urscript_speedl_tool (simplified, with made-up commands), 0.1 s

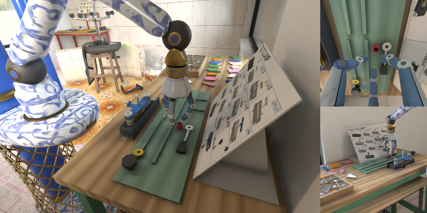R 35 322 454, -1 100 0, 63 1 -78, 34, tips 0 -25 147, 22 12 147, -22 12 147. Base. Camera 1246, -3 52 85, 100 6 0

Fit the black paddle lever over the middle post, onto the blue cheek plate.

speedl(in_tool([0.054, 0.058, 0.029, 0.01, 0.00, -1.81]), a=5)
rq_move(192)
set_thumb([0.000, 0.000, 0.000])
set_index([0.000, 0.000, 0.000])
set_middle([0.000, 0.000, 0.000])
set_base([0.000, 0.000, 0.00])
